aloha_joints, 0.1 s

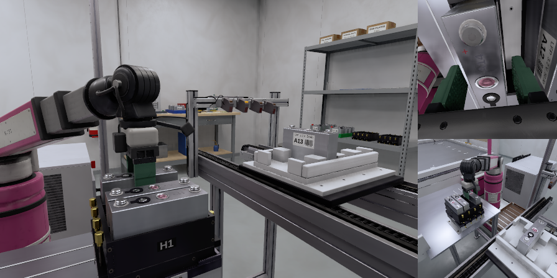R joints 59 105 63 75 0 -104 121, 278 -564 911, 1 -1 -100, 0 -100 1, 60. Camera 169 -1057 1071, 47 87 -16, 88 -48 0
[1.030, 1.832, 0.063, 0.075, 0.001, -1.823, 2.114, 0.64]

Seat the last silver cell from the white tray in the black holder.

[1.029, 1.845, 0.064, 0.076, 0.001, -1.836, 2.115, 0.64]
